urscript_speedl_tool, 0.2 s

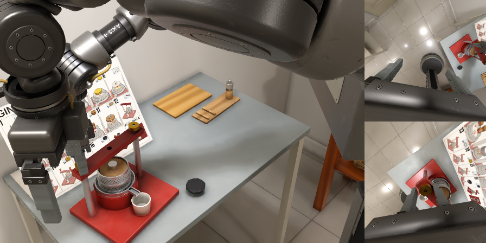R -264 693 740, 0 100 0, -43 0 90, 40. L -167 391 390, 0 100 0, 1 0 100, 110. Base. Camera 909, -2 61 79, 100 2 0

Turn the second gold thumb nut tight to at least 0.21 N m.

speedl(in_tool([0.001, 0.000, 0.002, 0.00, 0.00, -0.81]), a=5) # right
rq_move(213) # right
speedl(in_tool([0.000, 0.000, 0.000, 0.00, 0.00, 0.00]), a=5) # left
rq_move(0) # left
set_base([0.000, 0.000, 0.00])
